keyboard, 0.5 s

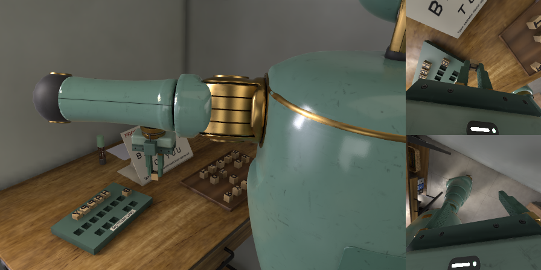R 619 326 743, 0 100 0, 100 0 -8, 110. L -117 558 850, 1 100 1, 99 0 -15, 19. Base. Camera 643, 1 46 89, 100 -3 0

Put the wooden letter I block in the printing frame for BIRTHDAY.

L> a83 f14 s39 e18 x19
